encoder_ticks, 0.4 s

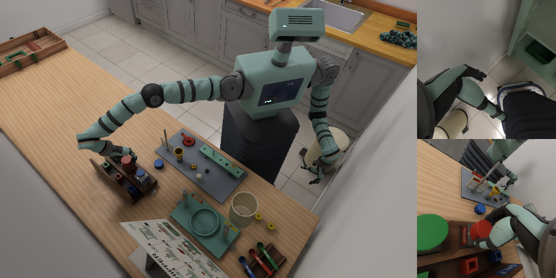R joints 46 105 -115 44 -46 121 -22, 132 -700 977, -1 0 -100, 11 99 0, 37, tips 12 13 105, 18 63 105, 3 62 105. L joints 2 15 -17 111 63 -122 99, 308 154 755, -48 -43 -77, -70 -35 63, 81, tips 13 10 103, 18 -89 104, 3 -90 105. Torso joints 285. Base. Camera 813 -553 1896, -60 19 -78, 28 96 2
2571,3239,736,2544,1526,3428,1796,37,12,13,105,18,63,105,3,62,105,2074,2220,1851,3315,2762,655,3174,81,13,10,103,18,-89,104,3,-90,105,285,0,0,2048

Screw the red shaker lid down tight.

2547,3387,699,2785,1987,3031,2309,22,14,34,101,17,49,103,4,56,104,2075,2220,1851,3316,2763,651,3177,81,13,10,103,18,-89,104,3,-89,105,285,0,0,2048
